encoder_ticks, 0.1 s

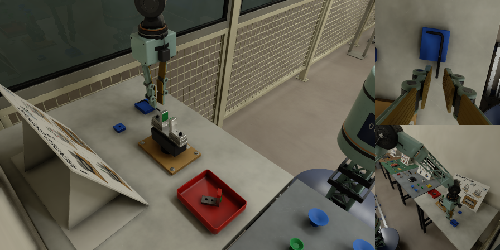R joints 43 51 85 1 44 -134, 684 -599 62, 0 2 -100, -100 -1 0, 23. Torso joints 157. Camera 1172 64 635, -53 -55 -64, -73 68 3
2536,2627,3020,2063,2551,518,23,157

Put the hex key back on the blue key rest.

2535,2601,3004,2061,2598,521,63,157
